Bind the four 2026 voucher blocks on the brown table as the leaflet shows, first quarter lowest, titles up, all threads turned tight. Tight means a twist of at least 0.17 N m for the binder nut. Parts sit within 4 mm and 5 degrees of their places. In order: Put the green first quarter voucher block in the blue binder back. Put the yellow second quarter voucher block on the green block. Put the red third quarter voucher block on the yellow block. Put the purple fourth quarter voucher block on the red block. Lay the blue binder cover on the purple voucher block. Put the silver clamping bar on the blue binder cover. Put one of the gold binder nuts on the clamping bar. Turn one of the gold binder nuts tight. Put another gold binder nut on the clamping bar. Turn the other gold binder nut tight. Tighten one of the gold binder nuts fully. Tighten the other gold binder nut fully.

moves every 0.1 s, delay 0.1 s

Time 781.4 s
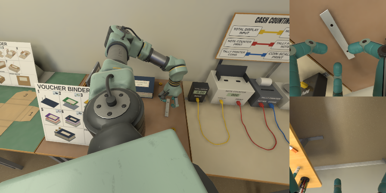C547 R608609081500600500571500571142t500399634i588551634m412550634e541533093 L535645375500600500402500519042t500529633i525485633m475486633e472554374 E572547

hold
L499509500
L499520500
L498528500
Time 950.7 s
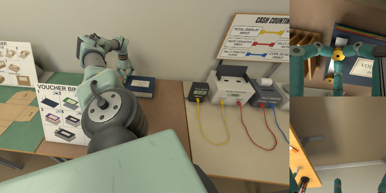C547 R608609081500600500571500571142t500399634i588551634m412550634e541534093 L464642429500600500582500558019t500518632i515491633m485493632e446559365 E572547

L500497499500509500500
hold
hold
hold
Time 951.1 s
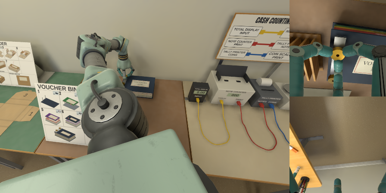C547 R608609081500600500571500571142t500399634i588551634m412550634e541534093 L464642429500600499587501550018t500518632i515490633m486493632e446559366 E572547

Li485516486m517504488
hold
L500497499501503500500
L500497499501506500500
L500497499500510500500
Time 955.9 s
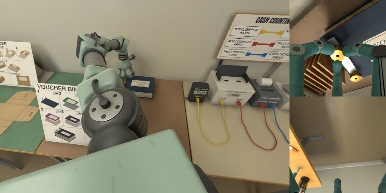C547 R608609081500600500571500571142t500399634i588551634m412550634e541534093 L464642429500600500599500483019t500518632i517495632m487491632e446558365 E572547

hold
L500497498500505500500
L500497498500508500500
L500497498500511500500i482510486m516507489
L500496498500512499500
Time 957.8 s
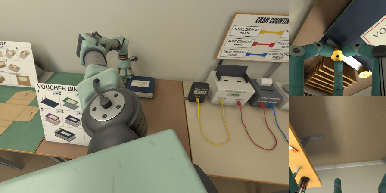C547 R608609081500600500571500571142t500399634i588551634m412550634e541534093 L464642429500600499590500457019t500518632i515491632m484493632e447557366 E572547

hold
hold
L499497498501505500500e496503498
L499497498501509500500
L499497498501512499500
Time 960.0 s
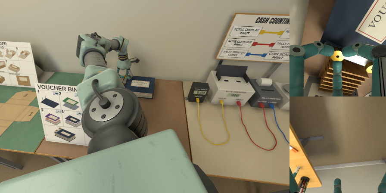C547 R608609081500600500571500571142t500399634i588551634m412550634e541534093 L464643428500600499574499433018t500517632i515493632m486490632e447558366 E572547

Li482512485m518508487
L499496499500498500500t500493495i490506493m510504494
L499496499500492500500t500500501i499500500m501500500
L500496499500490500500t500502500i501500500m499499500
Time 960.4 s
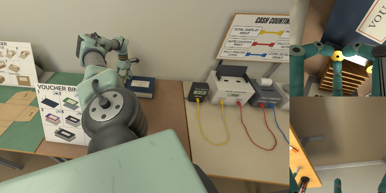C547 R608609081500600500571500571142t500399634i588551634m412550634e541534093 L464643429500600500575500434019t500518632i516492633m486491632e446558366 E572547

L500496499500492500500t500503500i502499500m498499500
Lt500503499i503499499m497498499
Lt500505500i504497499m495498500
Li504497499
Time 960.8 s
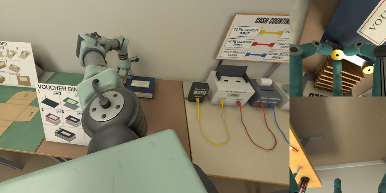C547 R608610081500600500571500571142t500399634i588551634m412550634e541534093 L464642429500600500580500441025t500521632i519491633m483489632e447558366 E572547

Li502497500
hold
hold
L499499499
hold
Lm499500500
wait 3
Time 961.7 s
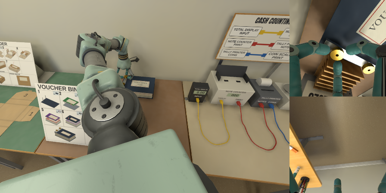C547 R608609081500600500571500571142t500399634i588551634m412550634e541534093 L464642429500600500580500441033t500525632i521488632m478488633e446558366 E572547

L499493499500497500500
L499482498500494500500
L499478496500481500500e487498493
L498482493500464500500e485501492
L497491491500448500500e486503492
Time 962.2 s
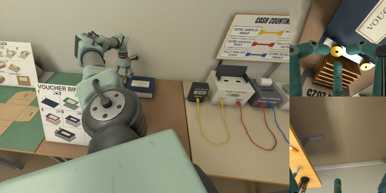C547 R608609081500600500571500571142t500399634i588551634m412550634e541534093 L464638428500600500584500446033t500525632i521488632m478487633e444557365 E572547

L498496489500437500500e486505492
L498499488500432500500e485506490
L498499488501430499500
L497499488500430500500
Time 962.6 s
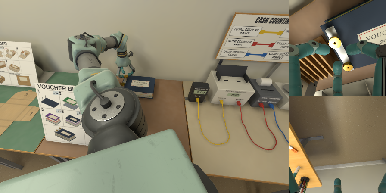C547 R608609081500600500571500571142t500399634i588551634m412550634e541534093 L464636425500600500600500507033t500525632i521488632m478488633e440558362 E572547

L497499488500430500500e488506492
L498499488500430500500e488508491
L498499488500430499500e487511490
L498499488500430499500e487511489
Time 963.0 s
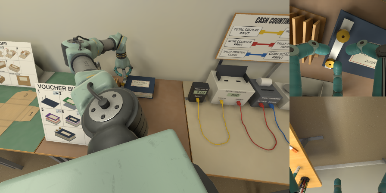C547 R608609081500600500571500571142t500399634i588551634m412550634e541534093 L463636421500600500565500576033t500525632i521488632m478488633e435560359 E572547

L497499488500430499500e488510490
L498499488500430500500e490511491
L497499487500430500500e490515490
L498499488500430500500e491515490
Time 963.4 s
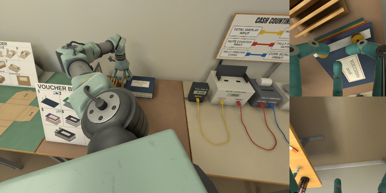C547 R608609081500600500571500571142t500399634i588551634m412550634e541534093 L463636418501600501492499600033t500525632i521488632m478488633e431564356 E572547

L497499488500430500500e492516490
L498499488499430499500e493516490
L498499487499430499500e494519490
L498499488499432499500
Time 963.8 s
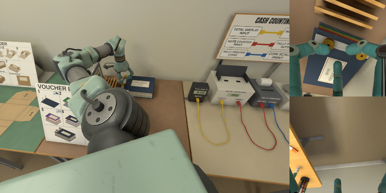C547 R608609081500600500571500571142t500399634i588551634m412550634e541534093 L462636414500600501424499565033t500525632i521488632m478488633e428569353 E572547

L498500489500435500500
L498503491500445500500
L498508493500458500500e497508495
L499514495500474500500
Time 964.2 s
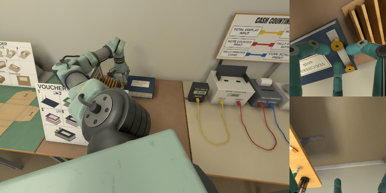C547 R608609082500600500571500571142t500399634i588551634m412550634e541534093 L462636410500600501400500497033t500525632i521488632m478488633e427574349 E572547

L499519497500486500500
L499518499
hold
hold
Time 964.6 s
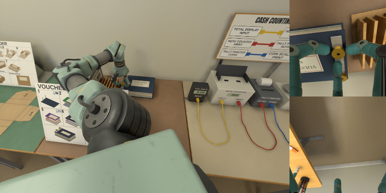C547 R608609081500600500571500571142t500399634i588551634m412550634e541534093 L462641409500600501404500473033t500525632i521488632m478488633e426577349 E572547

hold
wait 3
L499500500
L499501500
hold
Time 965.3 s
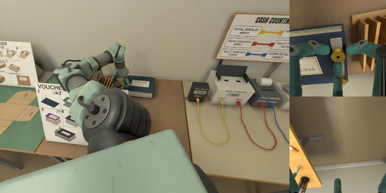C547 R608609081500600500571500571142t500399634i588551634m412550634e541534093 L462643409500600501404500473033t500525632i521488632m478488633e427578348 E572547

hold
hold
L499498500499500500500t500496500i497502500m504502500
L499496500t500492500i493504500m507504500
Lt500496498i494503497m506504497
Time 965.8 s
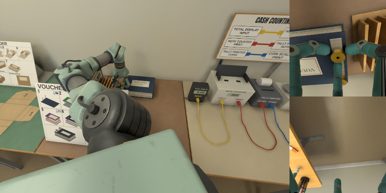C547 R608609081500600500571500571142t500399634i588551634m412550634e541534093 L462643409500600500404500473030t500523632i520489633m480488633e427578349 E572547

Lt500490495i486508491m514508491
L499498500t500486490i481511484m519511483
Lt500485490i481511484m520511483
Lm519511485
L499498500500501500500t500486491
L499498500500504500500
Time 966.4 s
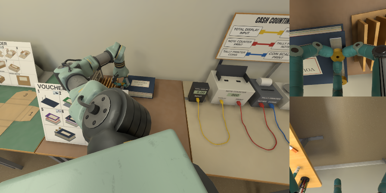C547 R608609081500600500571500571142t500399634i588551634m412550634e541534093 L462643409500600500404500473020t500518631i515491631m485491631e427577349 E572547

L499498500500508500500m519512484
L499498500500511499500
L499498500500512499500
L499498500500512499500
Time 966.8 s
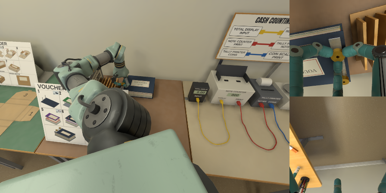C547 R608609081500600500571500571142t500399634i588551634m412550634e541534093 L462643409500600500402500482020t500518631i515490631m484492631e427576349 E572547

L499498500500512500500
L499498500500512500500
L499498500500512500500
L499498500500512500500t500486490i483514485m520508484e500499500
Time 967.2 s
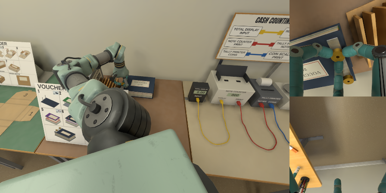C547 R608609081500600500571500571142t500399634i588551634m412550634e541534093 L462643409500600500400500495019t500517631i514489631m484493631e427575349 E572547

L499498500500512500500
L499498500500509500500
hold
hold
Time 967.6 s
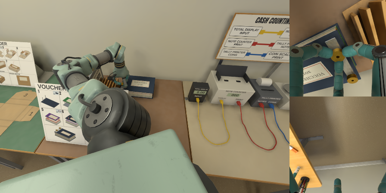C547 R608609081500600500571500571142t500399634i588551634m412550634e541534093 L462643409500600500400500507019t500517631i514489631m484493631e427575349 E572547

Li484515485m521507484
hold
hold
L499498500500505500500
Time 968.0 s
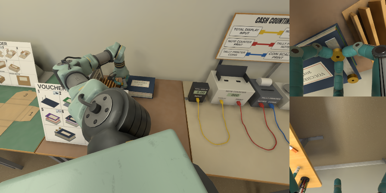C547 R608609081500600500571500571142t500399634i588551634m412550634e541534093 L462643409500600500400500507019t500517631i514489631m484493631e427575349 E572547

L499498500500509500500i485516485
hold
Lm521506485
hold
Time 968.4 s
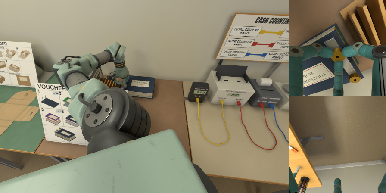C547 R608609081500600500571500571142t500399634i588551634m412550634e541534093 L462643409500600500401500514019t500518631i514490631m484493631e427574350 E572547

hold
L499498499500506499500
L499498499500509500500
L499498499500509500500i485517485m522505485
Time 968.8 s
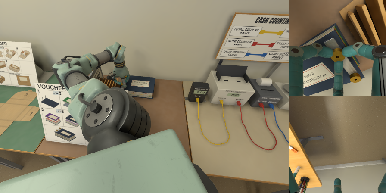C547 R608609081500600500571500571142t500399634i588551634m412550634e541534093 L462643409500600500401500517019t500517631i514490631m484493631e427574350 E572547

hold
hold
hold
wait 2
L499498499500505500500
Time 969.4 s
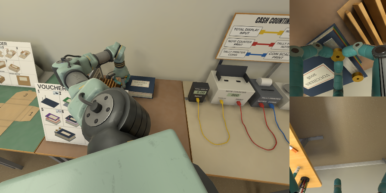C547 R608609081500600500571500571142t500399634i588551634m412550634e541534093 L462643409500600499403500523019t500518631i514490631m484493631e426573350 E572547

L499498499500509500500
hold
Lt500486489i485518484
hold
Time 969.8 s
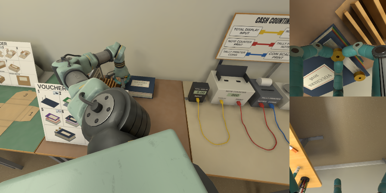C547 R608609081500600500571500571142t500399634i588551634m412550634e541534093 L462643409500600499404500529019t500518631i514490631m484493631e426572350 E572547

hold
L499498499500505499500
L499498499500509499500m522504484
L499498499500509500500
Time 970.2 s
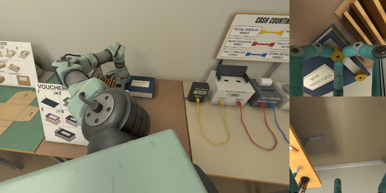C547 R608609081500600500571500571142t500399634i588551634m412550634e541534093 L462643409500600499405500531019t500518631i515490631m484493631e426572350 E572547

hold
hold
hold
L499498499500505500500
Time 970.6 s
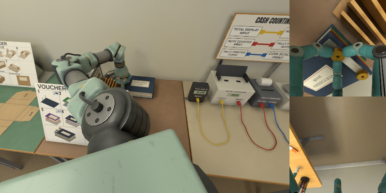C547 R608609081500600500571500571142t500399634i588551634m412550634e541534093 L462643409500600499407500537019t500518631i515490631m485491631e426571350 E572547

L499498499500509499500i486519484m520506485e500501500
L499498499500509499500
hold
hold
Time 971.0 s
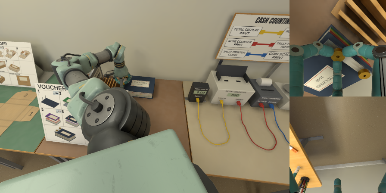C547 R608609081500600500571500571142t500399634i588551634m412550634e541534093 L462643409500600499410501543019t500518631i516493631m485491631e426572350 E572547

Li484515485
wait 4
L499497499
hold
Lt500485489i484514485m520507485
hold
hold
L499497499501506500500
L499497499500509500500
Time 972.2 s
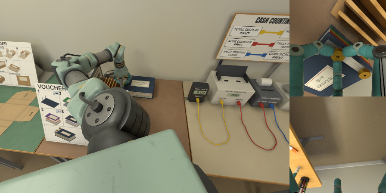C547 R608609081500600500571500571142t500399634i588551634m412550634e541534093 L462643409500600499410501544019t500518631i516493631m485491631e426572350 E572547

L499497499500509500500i483513485m520508485
hold
hold
hold
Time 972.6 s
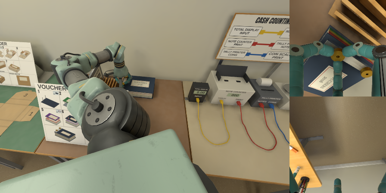C547 R608609081500600500571500571142t500399634i588551634m412550634e541534093 L462643409500600499414501550020t500518631i516493631m484491631e426571350 E572547

L500498499500505500500
L500498499500509500500
L499498499500509500500
hold
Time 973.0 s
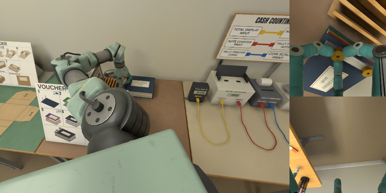C547 R608609081500600500571500571142t500399634i588551634m412550634e541534093 L462643409500600499416501555020t500518631i516493631m484492631e426571350 E572547

hold
L500498499
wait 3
L500498499500505500500
L500498499500509500500
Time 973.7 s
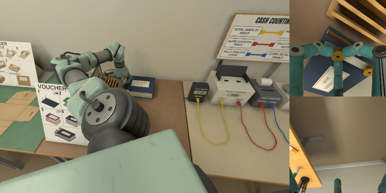C547 R608609081500600500571500571142t500399634i588551634m412550634e542534093 L462643409500600499418501557020t500518631i516493631m484492632e426570350 E572547

L500498499500509500500t500485488i483512485m522506484
hold
hold
hold
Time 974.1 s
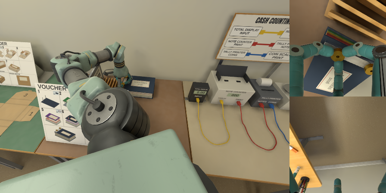C547 R608609081500600500571500571142t500399634i588551634m412550634e542534093 L462643409500600499423501563020t500518631i516492631m483493632e426570350 E572547

L500498499501505500500
L500498499501509500500
hold
hold
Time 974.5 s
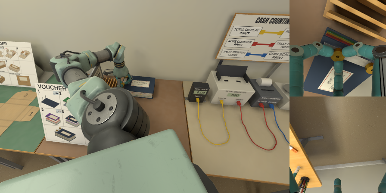C547 R608609081500600500571500571142t500399634i588551634m412550634e542534093 L462643409500600500426501567020t500518631i515492631m483493632e426569350 E572547

hold
hold
L500498499500505500500e500500500
L500498499500509500500m523504484e501501501
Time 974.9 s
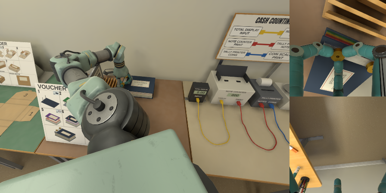C547 R608609081500600500571500571142t500399634i588551634m412550634e542534093 L462643409500600500428501569019t500518631i515491631m484493632e426569350 E572547

L500498499500509500500
hold
Lm520508484
hold
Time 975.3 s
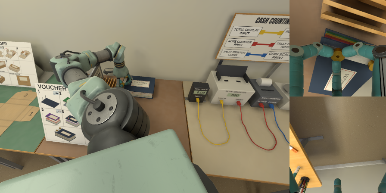C547 R608609081500600500571500571142t500399634i588551634m412550634e542534093 L462643409500600500434501575019t500518631i515491631m486489631e426569351 E572547

hold
L500498499500505500500
L500498499500508500500
L500498499500508500500t500486489m519509484
hold
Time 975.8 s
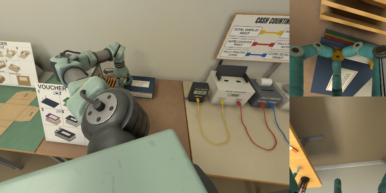C547 R608609081500600500571500571142t500399634i588551634m412550634e542534093 L462643409500600499437501578019t500518631i515491631m486490631e426569351 E572547

hold
hold
L500498499500506500500
L500498499500509500500
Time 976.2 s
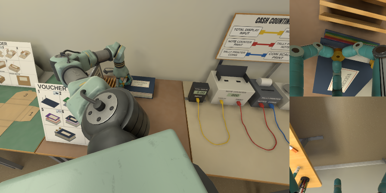C547 R608609081500600500571500571142t500399634i588551634m412550634e542534093 L462643409500600499439501579019t500518631i514491631m485490631e426569351 E572547

L500498499500509500500
hold
hold
Lt500485489i485515486m520509484
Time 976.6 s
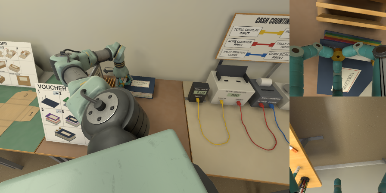C547 R608609081500600500571500571142t500399634i588551634m412550634e542534093 L462643409500600499445501584019t500518631i514491631m485491631e426568351 E572547

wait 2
L500498499500506500500
L500498499500509500500
L500498499500509500500
hold
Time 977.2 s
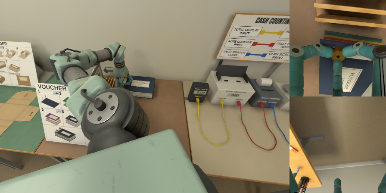C547 R608609081500600500571500571142t500399634i588551634m412550634e542534093 L462643409500600499449501586019t500518631i514491631m484491631e426567351 E572547

hold
hold
L499498499501506500500i486516485
L499498499501509500500
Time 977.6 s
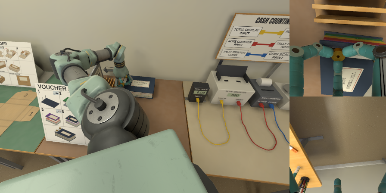C547 R608609081500600500571500571142t500399634i588551634m412550634e542534093 L462643409500600499452501588019t500518631i514491631m484492631e426567351 E572547

L500498499501509500500
hold
hold
hold
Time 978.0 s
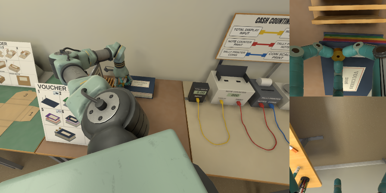C547 R608609081500600500571500571142t500399634i588551634m412550634e542534093 L462643409500600500458500591020t500518631i514491631m484492631e426566351 E572547

L500498499500506500500
L500498499500509500500
L499498499500509500500e500501500
Li486517485m522506484
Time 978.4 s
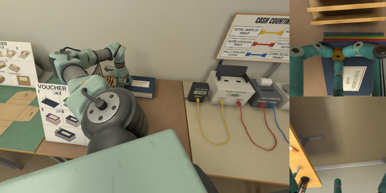C547 R608609081500600500571500571142t500399634i588551634m412550634e542534093 L462643409500600500463500593020t500518631i514490631m484493631e426566351 E572547

hold
hold
hold
L500498499500505500500
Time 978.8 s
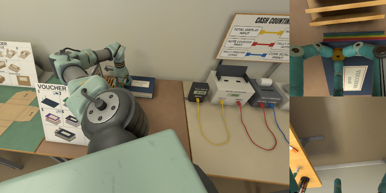C547 R608609081500600500571500571142t500399634i588551634m412550634e541534093 L462643409500600500466500594020t500518631i515491631m484493631e426567351 E572547

L500498499500509499500
hold
hold
L499498499500502500500
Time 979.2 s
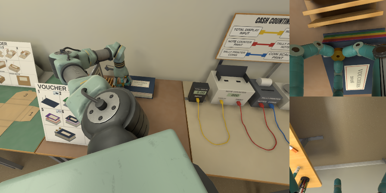C547 R608609081500600500571500571142t500399634i588551634m412550634e542534093 L462643409500600499473501596019t500518631i516493631m485492631e426566351 E572547

hold
hold
L499498499500505500500
L500498499500509500500
hold
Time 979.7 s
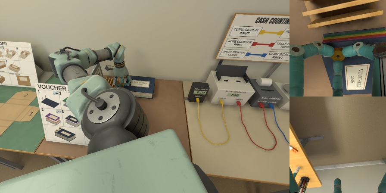C547 R608609081500600500571500571142t500399634i588551634m412550634e541534093 L462643409500600499474501597019t500518631i516493631m485492631e426566351 E572547

hold
L499498499501502500500
hold
Li483512486
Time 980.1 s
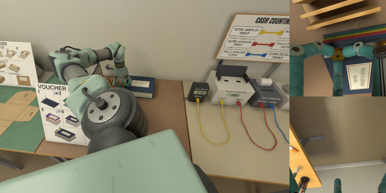C547 R608609081500600500571500571142t500399634i588551634m412550634e541534093 L462643409500600499481501598019t500518631i516494631m485492631e426565352 E572547

hold
L499498499500503500500
L499498499500507500500
L500498499500509500500
